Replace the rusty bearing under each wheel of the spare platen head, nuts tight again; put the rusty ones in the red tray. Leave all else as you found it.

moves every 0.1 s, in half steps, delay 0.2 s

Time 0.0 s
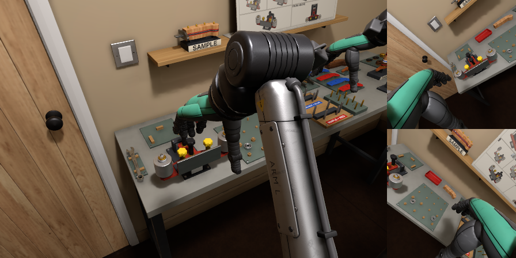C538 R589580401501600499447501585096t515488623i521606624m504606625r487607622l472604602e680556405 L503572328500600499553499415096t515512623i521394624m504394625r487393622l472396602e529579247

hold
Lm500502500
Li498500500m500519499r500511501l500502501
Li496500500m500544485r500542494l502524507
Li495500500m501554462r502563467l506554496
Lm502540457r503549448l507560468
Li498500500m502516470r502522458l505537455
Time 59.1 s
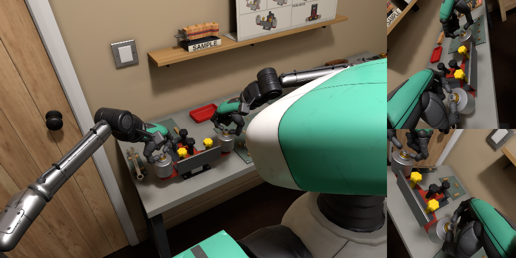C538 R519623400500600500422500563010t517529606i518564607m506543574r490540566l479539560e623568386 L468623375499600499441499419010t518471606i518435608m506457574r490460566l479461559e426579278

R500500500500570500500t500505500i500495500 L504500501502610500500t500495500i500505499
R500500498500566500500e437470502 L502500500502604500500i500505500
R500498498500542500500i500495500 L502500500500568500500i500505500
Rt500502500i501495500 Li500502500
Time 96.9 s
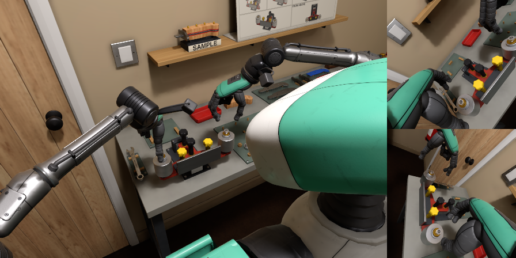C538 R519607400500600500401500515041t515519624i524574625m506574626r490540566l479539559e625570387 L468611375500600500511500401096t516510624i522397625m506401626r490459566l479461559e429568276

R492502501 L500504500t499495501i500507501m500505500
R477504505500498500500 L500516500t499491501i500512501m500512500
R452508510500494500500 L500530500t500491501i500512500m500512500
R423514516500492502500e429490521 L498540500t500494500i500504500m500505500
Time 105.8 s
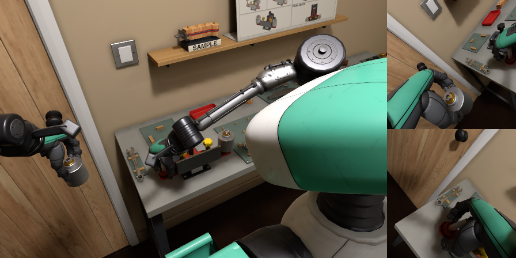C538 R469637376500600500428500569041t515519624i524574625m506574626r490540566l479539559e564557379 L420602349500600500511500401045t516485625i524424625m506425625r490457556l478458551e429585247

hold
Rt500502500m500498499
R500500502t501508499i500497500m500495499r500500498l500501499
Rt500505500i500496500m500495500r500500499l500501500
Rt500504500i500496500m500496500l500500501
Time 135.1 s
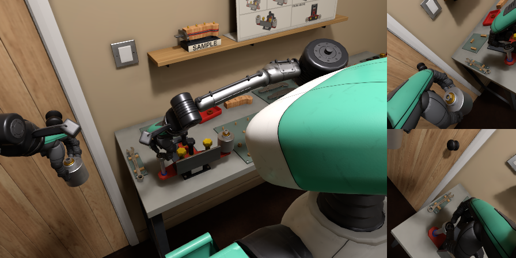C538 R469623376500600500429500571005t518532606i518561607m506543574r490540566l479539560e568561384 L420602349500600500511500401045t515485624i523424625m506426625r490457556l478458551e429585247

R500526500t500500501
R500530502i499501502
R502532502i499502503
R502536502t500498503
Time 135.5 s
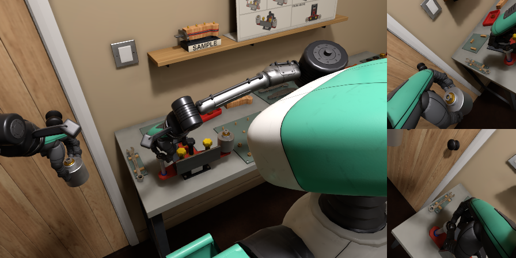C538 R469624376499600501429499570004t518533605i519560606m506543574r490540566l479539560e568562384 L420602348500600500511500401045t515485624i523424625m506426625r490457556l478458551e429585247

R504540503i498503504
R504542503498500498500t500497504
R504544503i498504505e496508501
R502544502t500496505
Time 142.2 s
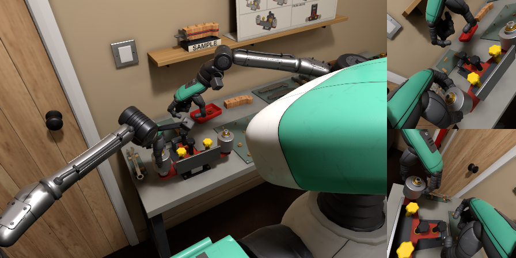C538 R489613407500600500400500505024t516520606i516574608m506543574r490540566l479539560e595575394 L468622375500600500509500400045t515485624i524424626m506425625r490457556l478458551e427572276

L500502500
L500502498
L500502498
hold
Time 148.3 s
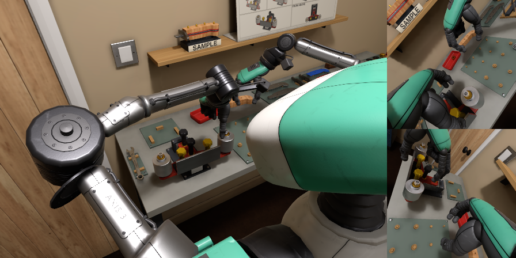C538 R539613430500600500400500505041t515519625i524574626m506574625r490540566l478539560e630582387 L515613398500600500509500400075t515499625i524408625m506408625r490460566l478461559e453556318

L500558500e501514510
L498546498
L500524498
hold
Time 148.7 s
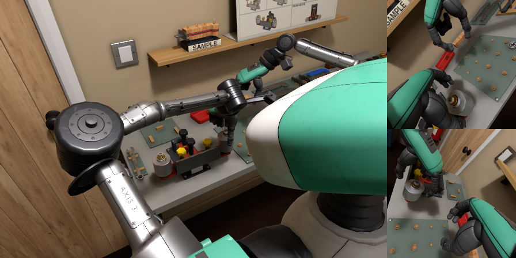C538 R538613430500600500400500505041t515519625i524574626m506574625r490540566l478539560e630582387 L518625399500600500509500400075t515499625i524408625m506408625r490460566l478461559e454560321

L500500500
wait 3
L498498500
hold
hold
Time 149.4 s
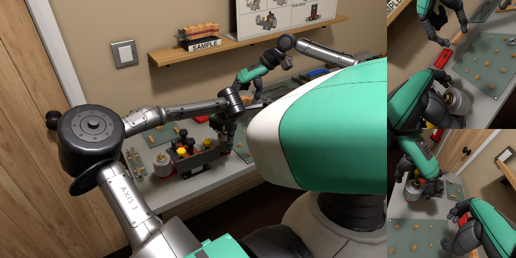C538 R538613430500600500400500505041t515519625i524574626m506574625r490540566l478539560e630582387 L518627399500600500509500400075t515499625i524408625m506408625r490460566l478461559e454560321

hold
L498500500i500502500m500501500
L496500499t500492501i499506501m500504500r500500499
L496500499t500499500i500503500m500502500r499500500
Lt500498499i500505500m500505500r499500500
Lt500500499i500504500m500505500r500500501
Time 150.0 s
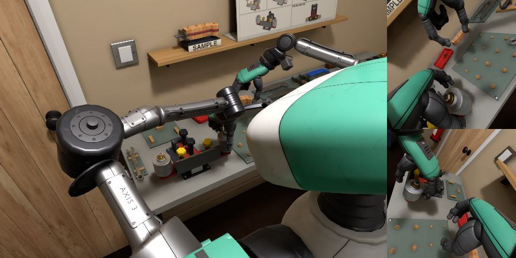C538 R538613430500600500400500505041t515519625i524574626m506574625r490540566l478539560e630582387 L517627399500600500509500400072t515497625i524411625m506409625r490460566l478461559e454560321

Lt500497500i500505500m500505500
Lt500495500i500505500m500505500
Lt500495500i500505500m500505500
Lt500496500i500505500m500505500r500500499
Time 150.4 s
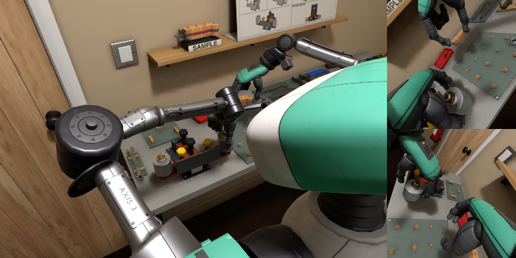C538 R538613430500600500400500505041t515519625i524574626m506574625r490540566l478539560e630582387 L517627399500600500509500400064t515494624i524417625m506415625r490460566l478461559e454560321

Lt500495500i500505500m500505500
Lt500495500i500505500m500505500
Lt500496500i499500500m500505500
Lt500496500i500503500m500502500
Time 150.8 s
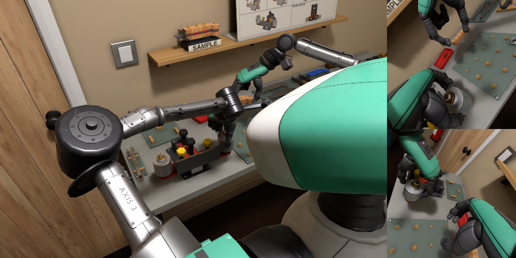C538 R538613430500600500400500505041t515519625i524574626m506574625r490540566l478539560e630582387 L517627399500600500509500400050t515488624i524423626m506422625r490460566l478461559e454560321

Lt501480497i499511498m500509497r500500498l501500499
Lt503464491i499519496m500516495r500500497l501500497
Lt504458487i498522495m500520493r500500497
Lr500500497l501500497
L500496498t504458486i497524494m499522493r500500497
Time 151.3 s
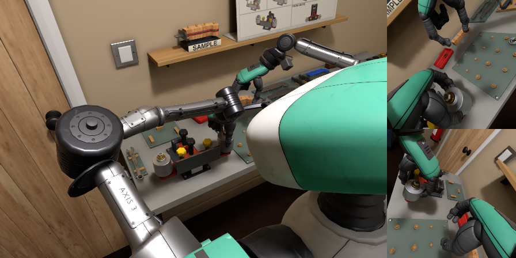C538 R538613430500600500400500505041t515519625i524574626m506574625r490540566l478539560e630582387 L517627399500600500509500400045t515485624i524424625m506424625r490460564l479461557e454560321

L500492498r500500497l500499498
L500484500r500500497l500500498
L500472498
L500460498m500522492r500499497l500499498
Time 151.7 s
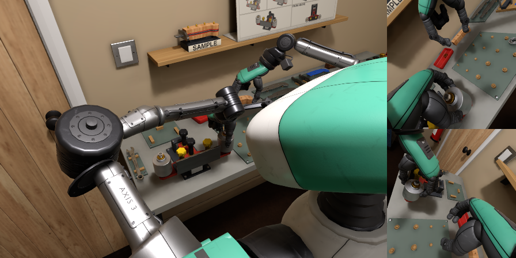C538 R538613431500600500400500505041t515519625i524574626m506574625r490540566l478539560e630582387 L517627399500600500509500400045t515484624i524425626m506424625r490460560l479460554e454560321

L500444498
L501440496
L500438498e508476489
L500440500t504457485r499499499l500499499e508476489
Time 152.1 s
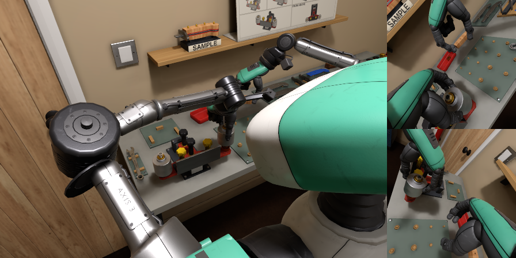C538 R538613430500600500400500505041t515519625i524574626m506574625r490540566l478539560e630582387 L517618399500600500509500400045t515485625i525425626m506425625r490459557l479460552e454558319

L502452498e505484493
L500468498e503490494
Lr500498499
L500494500
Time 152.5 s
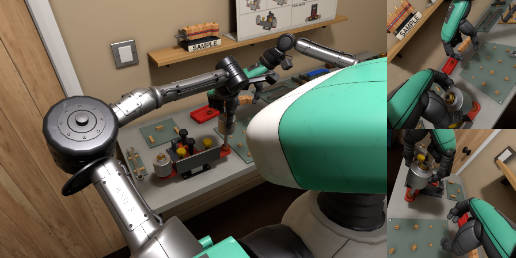C538 R538613430500600500400500505041t515519625i524574626m506574625r490540566l478539560e630582387 L517607399500600500509500400045t515485625i525425626m506425625r490459556l478458551e455554317

hold
hold
L495498495
L489496490
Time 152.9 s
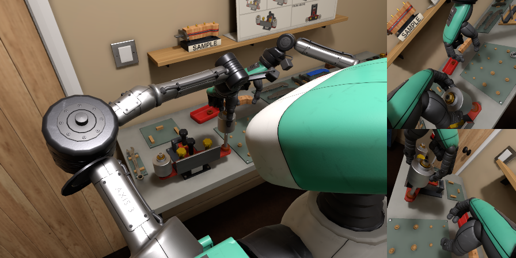C538 R538613430500600500400500505041t515519625i524574626m506574625r490540566l478539560e630582387 L517606399500600500509500400045t515485625i525425626m506425625r490457556l478458551e455553317

L478494487
L466494481
R495498489500506500500 L451494473
R487498478500512500500 L442492468
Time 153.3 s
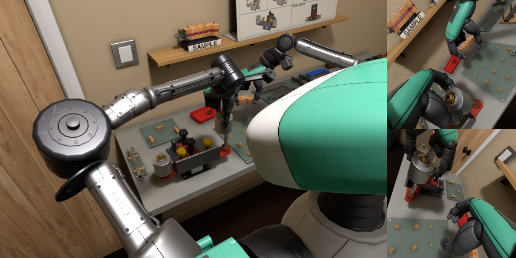C538 R538613430500600500400500505041t515519625i524574626m506574625r490540566l478539560e630582387 L514606397500600500509500400045t515485625i525425626m506425625r490457556l478458551e453554315

R477498465500522500500 L432490463e455508444
R470498452500532500500 L427490458e454510435
R467498445500536500500 L425490458e456514434
R467498443500536502500 L423490457e459520432
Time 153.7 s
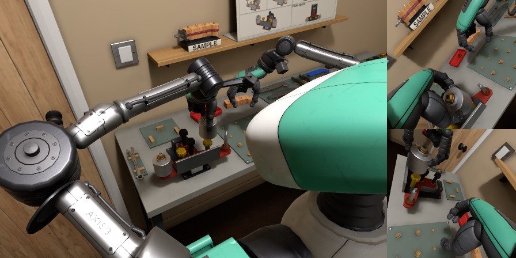C538 R535613425500600500401500517041t515519625i524574626m506574625r490540566l478539560e631582386 L501605390500600500509500400045t515485625i525425626m506425625r490457556l478458551e444556305

R465498443500536502500 L423490459e463524432
R465500443500538500500 L425492460e469524433
R463498445500538500500 L430490462
R465498445500536502500 L438492465
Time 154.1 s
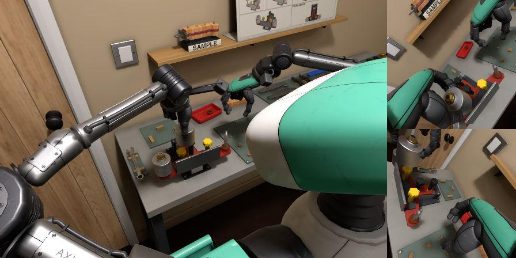C538 R528613413500600500410500543041t515519625i524574626m506574625r490540566l478539560e632579386 L484603381500600500509500400045t515485625i525425626m506425625r490457556l478458551e434560290

R468500449498534502500 L449492471
R475508458498530500500 L461494479
R484528472500520500500 L474494486
R490546485500510500500 L485496492
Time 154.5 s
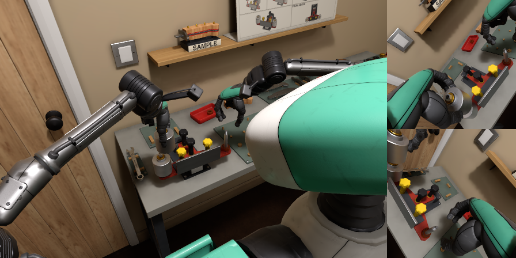C538 R520613401500600500426500567041t515519625i524574626m506574625r490540566l478539560e623574388 L471602374500600500509500400045t515485625i525425626m506425625r490457556l478458551e429567277

R497558494e495514505
R500564498e501514504
R502564500 Le502492498
R502562500
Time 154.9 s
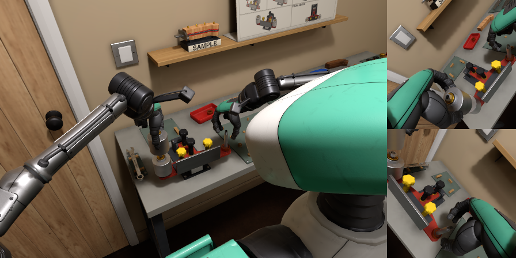C538 R518623399500600500429500570041t515519625i524574626m506574625r490540566l478539560e621575390 L468602373500600500509500400045t515485625i525425626m506425625r490457556l478458551e429568275

R500554500
R500544498
R500522500
R500506500
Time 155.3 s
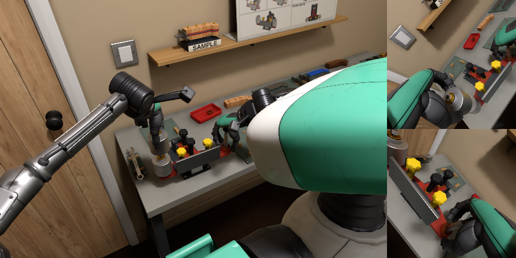C538 R519637399500600500429500570041t515519625i524574626m506574625r490540566l478539560e621580391 L469602373500600500509500400045t515485625i525425626m506425625r490457556l478458551e429567275

L500496498
hold
hold
hold
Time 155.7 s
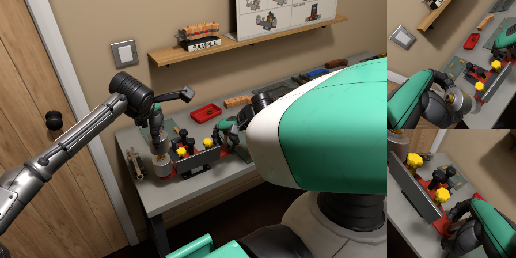C538 R519638399500600500429500570041t515519625i524574626m506574625r490540566l478539560e621581391 L468602373500600500509500400045t515485625i525425626m506425625r490457556l478458551e429567275

R500500498t500501500i500499500m500499500
Rt500504500i500497500m500497500
Rt500506500i500495500m500495500
R500500500t500506500i500495500m500495500
Rt500505500i500494500m500495500
Rt500505500i500494500m500495500
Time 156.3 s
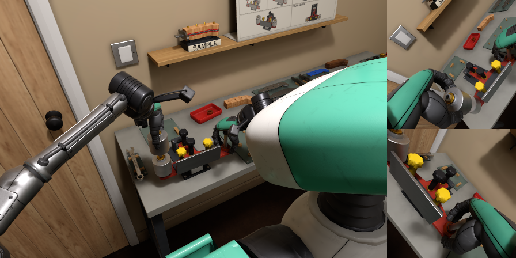C538 R518638399500600500429500570031t515524625i524570626m506570625r490540566l478539560e621581391 L468602373500600500509500400045t515485625i525425626m506425625r490457556l478458551e429567275

Rt500502500i500494500m500495500
Rt500500499i500494500m500495500
Ri500494500m500495500
Rt500511497i499495498m500496498r500500499l501500499
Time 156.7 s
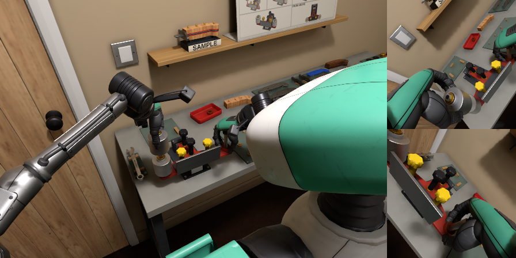C538 R518638399500600500429500570024t515526625i524565626m506565626r490540566l478539560e621581391 L469602373500600500509500400045t515485625i525425626m506425625r490457556l478458551e429567275

Rt503530490i498487495m500489494r500500497l501500498
Rt505545479i496479491m499482490l501500497
Rt506547475i496476490m499479489r500500497
Rt506546475i496475489r500500497l501500497
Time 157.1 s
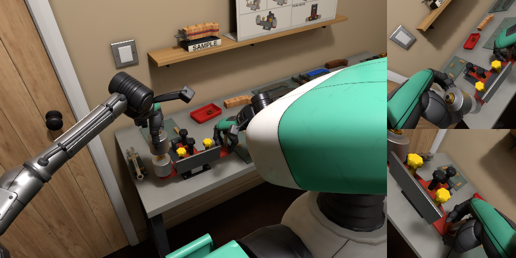C538 R518638399500600500429500570019t515528624i524562625m506562625r490540564l479539558e621581391 L468602373500600500509500400045t515485625i525425626m506425625r490457556l478458551e429567275

Rm501478488r500500497
Rr500500497l500500498
R500492502i491481491r500500497l500500498
R500484500
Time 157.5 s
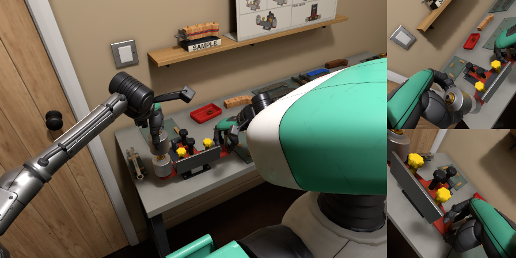C538 R519638399500600500428500570014t515531624i530557624m504562625r490540561l479539555e621581391 L469602373500600500509500400045t515485625i525425626m506425625r490457556l478458551e429567275

R500474500t507544475i489482491m501477487r500501498l500501498
R500464500
R500458502i491478489r500501498l500501498
R502456502
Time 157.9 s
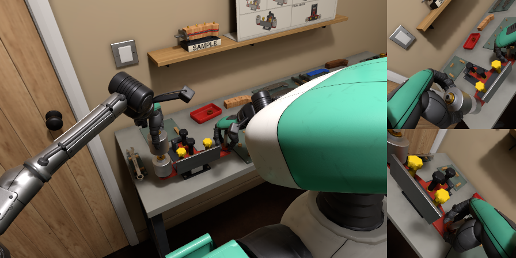C538 R518635399501600500428501570017t516531624i524562626m505564625r490541558l479540553e621580391 L468602373500600500509500400045t515485625i525425626m506425625r490457556l478458551e429567275

R502446500
R502446500t502544475i491479490r499502499l500501499
R502452500
R504456503t500542476i491486493m498472484
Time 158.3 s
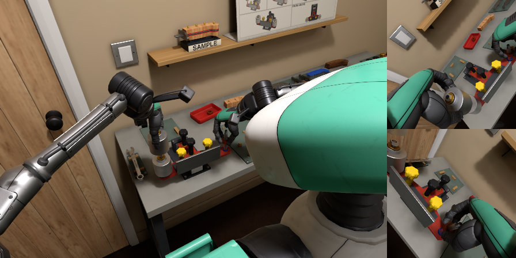C538 R518627398501600500428501570012t520533623i529553623m507565626r490541556l478541551e621577390 L468602373500600500509500400045t515485625i525425626m506425625r490457556l478458551e429567275

R503452504
R503450504
R506462503t502531481i496482492m499483492e503480494
R508456503500502500500t503524485i496478490
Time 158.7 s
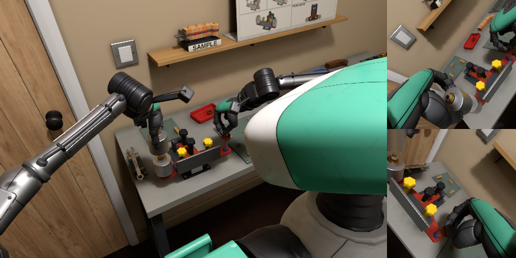C538 R518620399500600500428500570000t520549618i523556624m506554621r490543556l478542551e621575390 L468602373500600500509500400045t515485625i525425626m506425625r490457556l478458551e429567275

R501470520500510500500t504523485i496477489m500496500
R494486542498520500500t498486507i500501501m501512509r500498510l501497509
R491498567498532500500t499488508i499499502m501509509
R495498554500524500500t499489507i499498501m501508508
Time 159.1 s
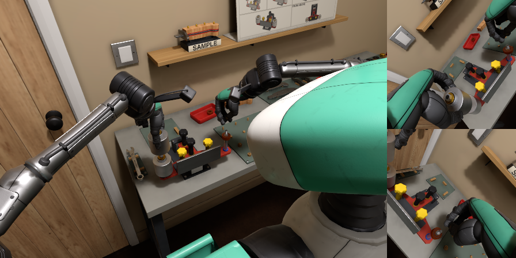C538 R518612404500600500434500575000t516554617i525554624m505543617r490542558l479540553e620572389 L469602373500600500509500400045t515485625i525425626m506425625r490457556l478458551e429567275

R499500520502510500500i499494500
Rt500506497i497489496m500498499r500500499l500501499
Rt499499500i498493497m500502501r500500497l501500497
R500498498t498496501i499495498m500504502l501500497
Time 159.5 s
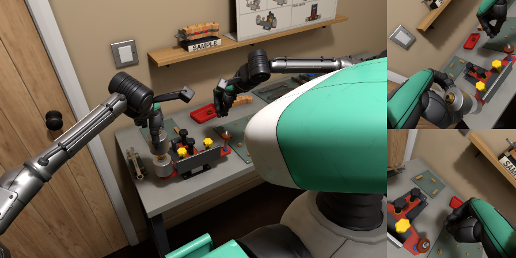C538 R517613411500600500443500582000t517550622i525556627m505546623r490541566l479539559e617572390 L468602373500600500509500400045t515485625i525425626m506425625r490457556l478458551e429567275

Ri499496499r500500497l501500497
R501500496500498500500t498494502i499497499m500505503
R502502486500494500500t498486503i499504500m500512504r500500501l500500501
R504504472500488500500t497475503i500514500m501523504
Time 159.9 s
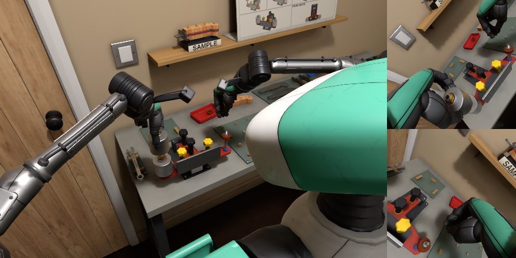C538 R517612411500600500443500582000t517550621i525555627m505545622r490540562l479539556e617572390 L468602373500600500509500400045t515485625i525425626m506425625r490457556l478458551e429567275

R505508460500480500500t497470502i501518500m500527503r500501503
R504510454500478500500i500515499m500518500r500500502l500500502
R503508460500480500500i499508499r500500502
R504504472500486500500t501497500l500500502
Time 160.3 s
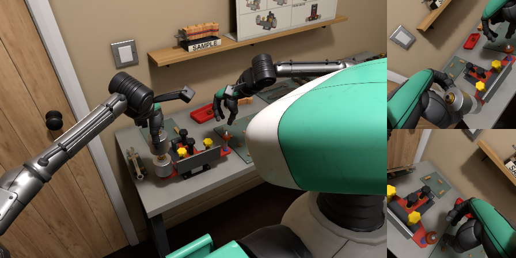C538 R518614404500600500434500575031t514524624i526570627m506569626r490541564l479539557e619573390 L468602373500600500509500400045t515485625i525425626m506425625r490457556l478458551e429567275

hold
R501504496t501500501i499499500m501500500
R500514500i499499500
R500526500
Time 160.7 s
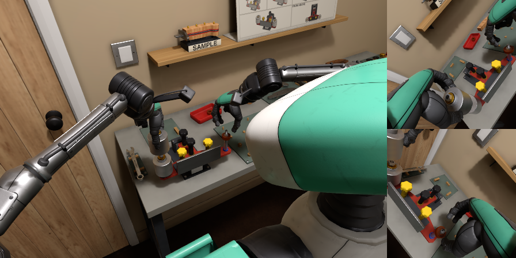C538 R518615400500600500428500570041t515519624i524575626m506574626r490541566l479539559e621574389 L468602373500600500509500400045t515485625i525425626m506425625r490457556l478458551e429567275

R500536500
R500542498e502510502
R500538498e504506501
R502528500
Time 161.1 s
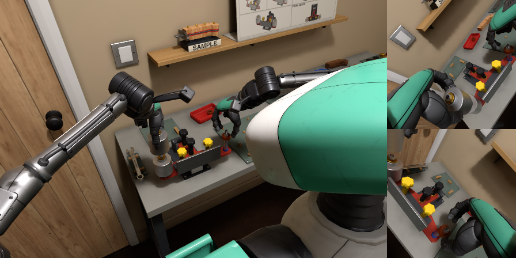C538 R518623399500600500428500570040t515519625i523574626m506574626r490541566l479539560e621576390 L468602373500600500509500400045t515485625i525425626m506425625r490457556l478458551e429567275

hold
hold
hold
Rt500504500i500495500m500496500
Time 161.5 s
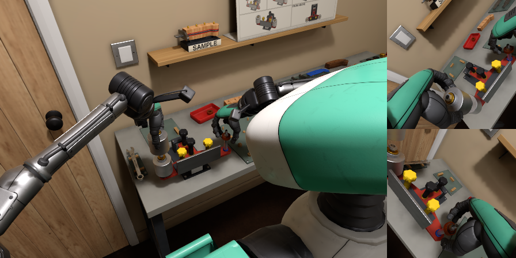C538 R518626400500600500428500570040t515519625i523574626m506574626r490541566l479539560e622577390 L468602373500600500509500400045t515485625i525425626m506425625r490457556l478458551e429567275

R500498498t500505500i500494500m500494500
Rt500505500i500494500
Rt500505500i500494500m500494500
Rt500505500i500494500m500494500
Rt500505500i500494500m500494500
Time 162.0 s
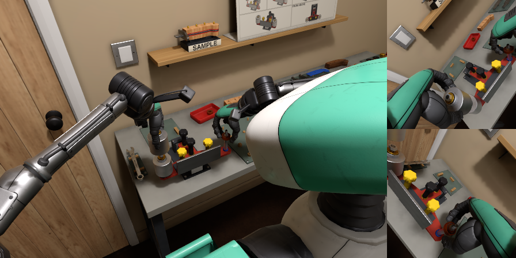C538 R518626399500600500428500570028t515525625i523567626m506568626r490541566l479539560e622577390 L468602373500600500509500400045t515485625i525425626m506425625r490457556l478458551e429567275

Rt500501500m500494500
Rt501514496i499493497m500494497l500500499
R500500498t503533486i498484493m499485492r500500497l500501498
Rt506548474i496476489m498478487l501500497
Rt507548473i496476489m498477487r500500497l501501497
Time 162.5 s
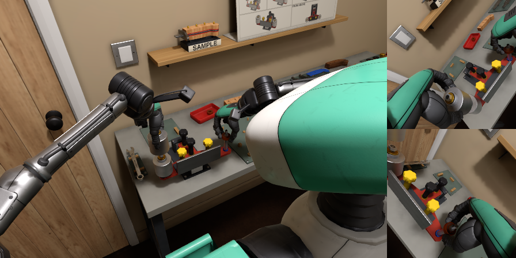C538 R518626399500600500428500570020t515528624i524562625m506563625r490541565l478539559e621577390 L468602373500600500509500400045t515485625i525425626m506425625r490457556l478458551e429567275

Ri497475489r500500497
R502496498l501501498
R502490500r500500497l500500498
R500482498m495476487l500500498
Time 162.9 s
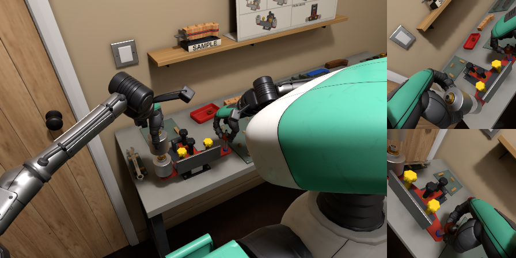C538 R518626399500600500428500570019t514529624i521562625m509563625r490541561l479540556e621577390 L468602373500600500509500400045t515485625i525425626m506425625r490457556l478458551e429567275

R500472498t508547473r500501497l500500498
R500462498
R500452498r500501498l500501498
R500452498
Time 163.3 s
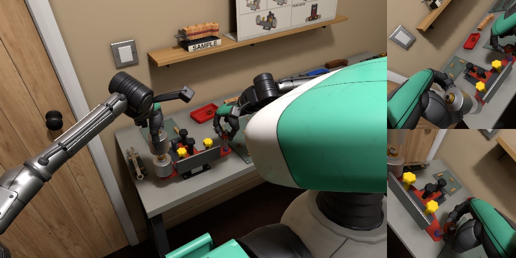C538 R518624399500600500428500570019t515529624i523562625m509563625r490541558l479540553e621576390 L468602373500600500509500400045t515485625i525425626m506425625r490457556l478458551e429567275

R502462502
R500470512498506500500r499501499l500501499
R498480532498516500500
R495490554500526500500
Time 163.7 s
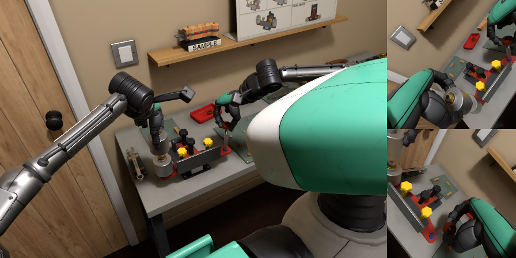C538 R518614401500600500430500571019t515529624i523562625m509563625r490542557l478541551e621573389 L468602373500600500509500400045t515485625i525425626m506425625r490457556l478458551e429567275

R493496582500538500500e469486506
R491500600500546500500
R488504605500548500500
R484512607502546500500
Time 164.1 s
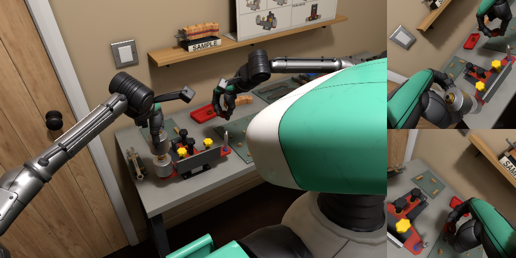C538 R517612414500600499446500584019t515529624i523562625m509563625r490542556l478542551e617572390 L469602373500600500509500400045t515485625i525425626m506425625r490457556l478458551e429567275

R480524604502542500500
R477534600502538500500i497476489m496475486e428508511
R471546593502532500500e426516508
R468556587502526500500e425526506
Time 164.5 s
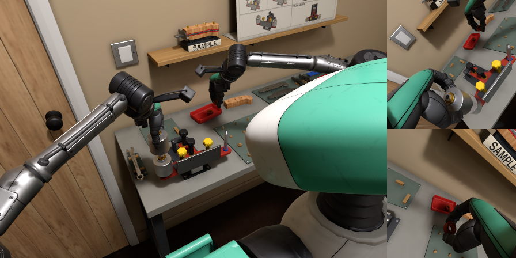C538 R513616436500600499476501597019t515529624i523562625m509563625r490542556l478542551e605572393 L468602373500600500509500400045t515485625i525425626m506425625r490457556l478458551e429567275

R466564584502520500500m500478488e417530503
R465564580502518500500
R466562574502516500500
R471556565502514502500t503545474i497474489m502480490
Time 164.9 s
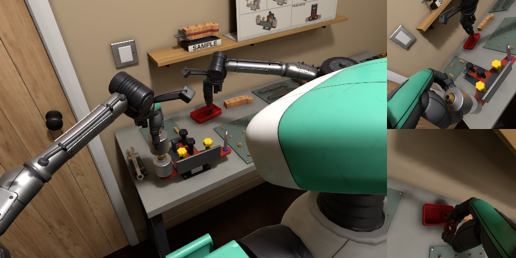C538 R506630458501600499496501600017t519531624i523563625m503561624r490542556l478542551e583578394 L468602373500600500509500400045t515485625i525425626m506425625r490457556l478458551e429567275

R479538548502510502500
R488524529502508500500t501544474
R494510511
hold
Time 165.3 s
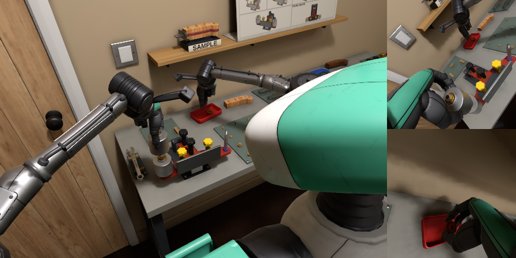C538 R501638468500600499504501600017t519531623i524564626m502561624r490542556l478542551e567586390 L468602373500600500509500400045t515485625i525425626m506425625r490457556l478458551e429567275

Rt502543475i496473488m503478488
hold
R500504500
R500516500t501543476i500471487
